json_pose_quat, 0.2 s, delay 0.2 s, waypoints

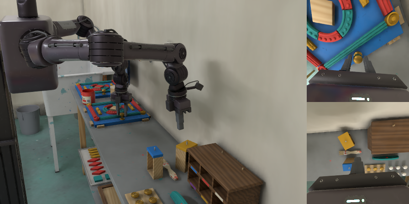R 548 -355 227, 12 0 -99, 3 -100 0, 0. L 482 257 55, 0 0 -100, 76 -65 0, 35. Base. Camera 65 -1332 719, 33 88 -34, 93 -35 0
{"right": {"position": [0.548, -0.355, 0.227], "rotation": [0.001, 0.998, 0.013, 0.060], "gripper": 0.000}, "left": {"position": [0.482, 0.257, 0.055], "rotation": [0.001, 0.908, 0.418, 0.001], "gripper": 0.035}, "base": [0.000, 0.000, 0.000]}

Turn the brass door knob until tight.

{"right": {"position": [0.548, -0.356, 0.227]}, "left": {"rotation": [-0.001, 0.656, 0.755, 0.001]}}
